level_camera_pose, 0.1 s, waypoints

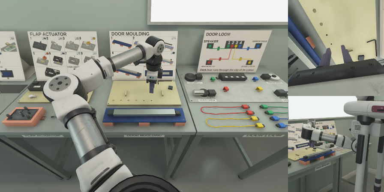R 42 438 512, 0 100 -1, 17 1 99, 33. Base. Head 0 44. Camera 508, 0 69 72, 100 0 0
R511609378500600499517501599033 B500500500 E500500

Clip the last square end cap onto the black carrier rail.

R531609392500600499516501599033 E496499
